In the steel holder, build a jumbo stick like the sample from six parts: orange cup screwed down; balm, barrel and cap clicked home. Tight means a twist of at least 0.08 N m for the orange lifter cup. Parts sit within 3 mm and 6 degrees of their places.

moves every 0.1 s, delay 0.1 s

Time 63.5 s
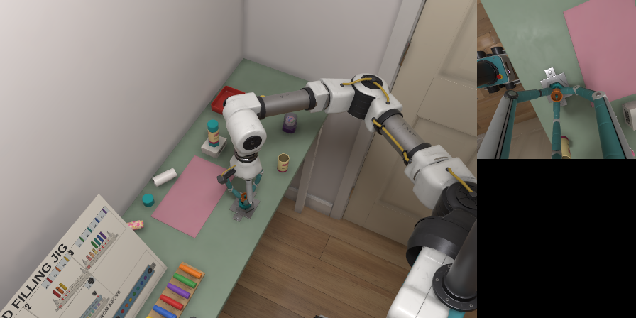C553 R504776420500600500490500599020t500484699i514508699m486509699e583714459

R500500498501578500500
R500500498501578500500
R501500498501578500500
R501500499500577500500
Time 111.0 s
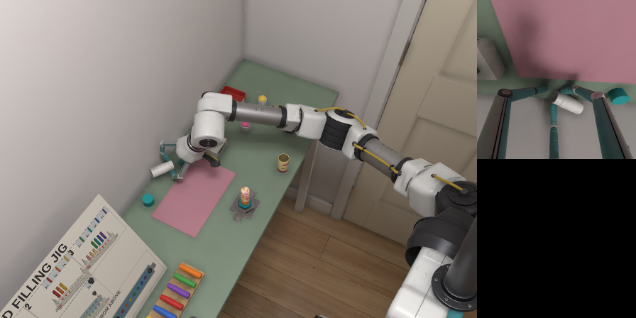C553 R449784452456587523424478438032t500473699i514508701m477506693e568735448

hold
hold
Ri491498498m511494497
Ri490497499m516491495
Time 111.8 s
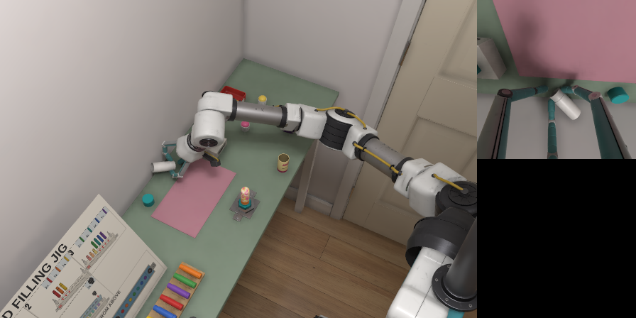C553 R449783452456587523425478438029t500473699i516508704m483497694e568734448

R503493497501498500500
R508478494502495501500
R513460492505487502500
R517443492509475505500
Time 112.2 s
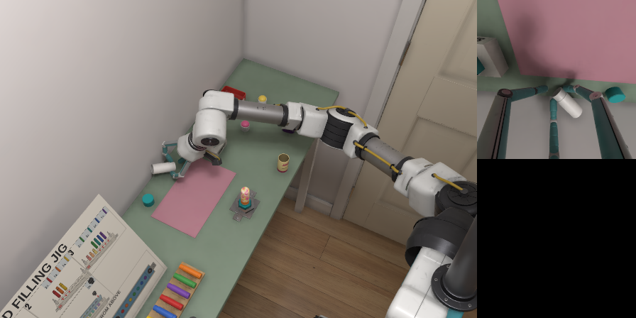C553 R450780452455586523427479436029t500473699i520511705m487500693e569734448

R521440491513464506500
R524445490517458508500
R528455488519457509500e552493524
R531464485521457511500
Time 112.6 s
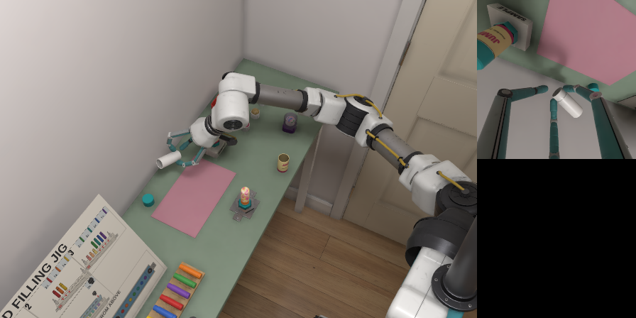C553 R455762449441579515458486410029t500473699i520511705m487500693e580729455

R533470484523458512500
R534474483525459514500
R535478483527461515500
R535482482528463516500
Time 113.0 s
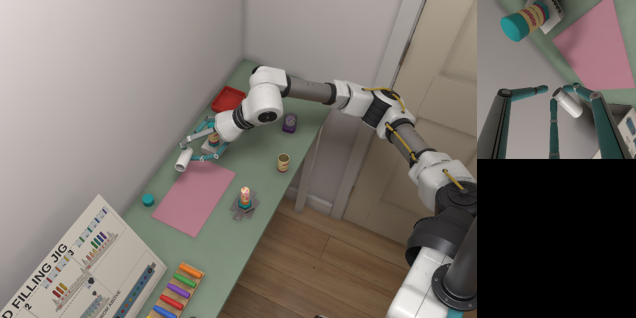C553 R465751443426568503504509400029t500473699i520511705m487501693e598729462

R536485482529465518500
R536487481530466519500
R537490481531468520500
R537492481533469522500
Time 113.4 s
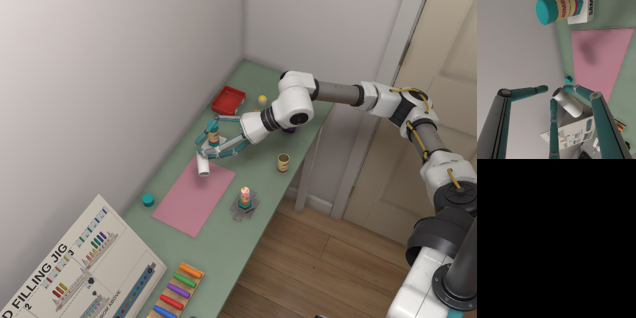C553 R476746437415552492535544417029t500473699i520511705m487501693e618731464

R535495481533472523500
R533498482531475523500
R531499483530479522500
R528501485528482522500
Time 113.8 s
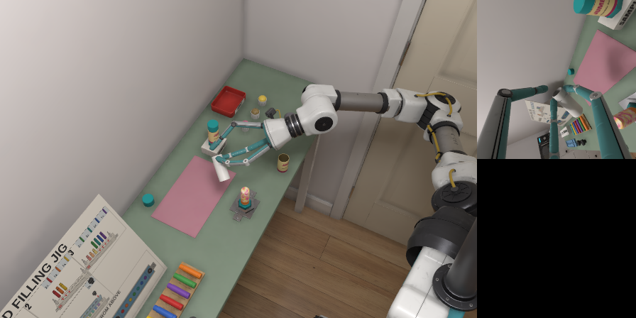C553 R487743431409535480541578452029t500473699i520511705m487501693e637732462

R525502486527485521500
R523504486525486521500
R523506486526488522500e530543473
R523509486526488523500e528553467
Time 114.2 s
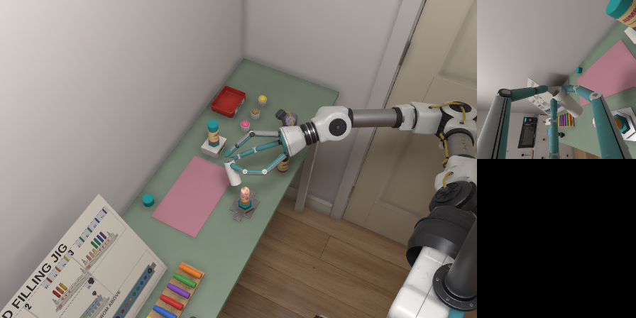C553 R496743426406521472526595484029t500473699i520511705m487501693e650737457

R522511487526490523500
R520513488524492522500
R517514491521494520500
R514513493517496516500
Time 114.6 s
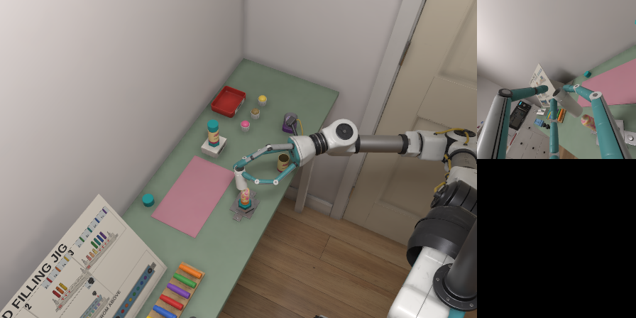C553 R503746422407507465502599513029t500473699i520511705m487501693e658754446

R510510495512497511500
R505506496507498506500
hold
hold
